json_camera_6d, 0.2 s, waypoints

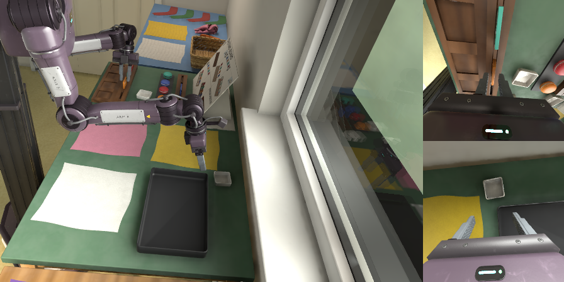R -29 59 1147, 14 78 61, 1 62 -79, 85. L -404 -293 1544, -15 91 39, 99 12 10, 22. Base. Camera 846, 16 -77 -61
{"right": {"position": [-0.029, 0.059, 1.147], "rotation": [0.990, -0.113, -0.082, 0.005, 0.618, -0.786], "gripper": 0.085}, "left": {"position": [-0.404, -0.293, 1.544], "rotation": [-0.045, -0.402, 0.915, 0.988, 0.119, 0.101], "gripper": 0.022}, "base": [0.000, 0.000, 0.000]}

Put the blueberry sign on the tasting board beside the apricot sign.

{"right": {"position": [-0.030, 0.059, 1.147], "rotation": [0.990, -0.113, -0.082, 0.005, 0.618, -0.786], "gripper": 0.085}, "left": {"position": [-0.394, -0.311, 1.533], "rotation": [-0.025, -0.513, 0.858, 0.988, 0.120, 0.101], "gripper": 0.022}, "base": [0.000, 0.000, 0.000]}
